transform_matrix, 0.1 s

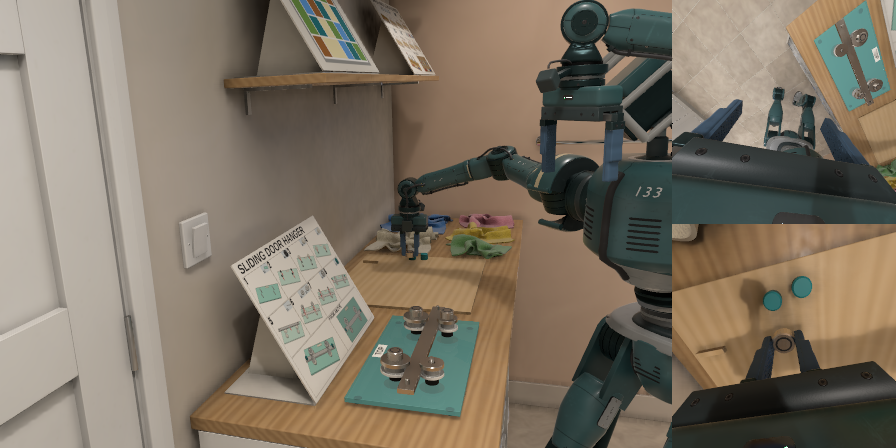R 162 -749 48, 1 0 -100, -75 67 -1, 29. L 389 148 434, 0 0 -100, 0 -100 0, 110. Base. Camera 1065 803 570, -38 -90 -23, -92 40 -5
right matrix: -0.666 -0.746 0.009 0.162 -0.746 0.666 0.002 -0.749 -0.008 -0.006 -1.000 0.048; gripper: 0.029
left matrix: 1.000 0.001 0.000 0.389 0.001 -1.000 0.000 0.148 0.000 0.000 -1.000 0.434; gripper: 0.110
base: 0.000 0.000 0.000

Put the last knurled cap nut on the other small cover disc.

right matrix: -0.653 -0.757 0.009 0.175 -0.757 0.653 0.001 -0.724 -0.007 -0.006 -1.000 0.072; gripper: 0.020
left matrix: 1.000 0.001 0.001 0.389 0.001 -1.000 -0.001 0.148 0.001 0.001 -1.000 0.434
